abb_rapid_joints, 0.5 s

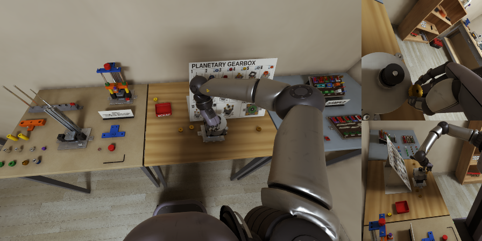R joints 100 33 61 88 112 101 20, 436 -159 124, 1 0 -100, -87 -49 -1, 10, tips 11 24 104, 17 55 105, 6 38 53, -8 36 47. Torso joints 808. Base. Camera 122 -6 669, 55 -4 -83, -7 -100 0
MoveAbsJ [100.2,33.0,60.8,87.7,112.3,101.5,19.9], vmax, fine, tool0;
g_MoveTo 9.7;
Set_thumb [11.2,23.9,103.9];
Set_index [16.7,54.6,105.3];
Set_middle [5.7,37.9,52.6];
Set_ring [-8.3,35.7,47.0];
Set_torso [808.5];
Set_base [0.0,0.0,0.0];

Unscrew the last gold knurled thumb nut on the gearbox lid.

MoveAbsJ [111.8,35.2,49.6,117.1,75.8,90.4,-27.3], vmax, fine, tool0;
g_MoveTo 0.0;
Set_thumb [15.7,46.7,95.0];
Set_index [16.6,32.5,95.9];
Set_middle [5.8,37.9,52.5];
Set_ring [-8.3,36.4,46.3];
Set_base [0.0,0.1,0.0];
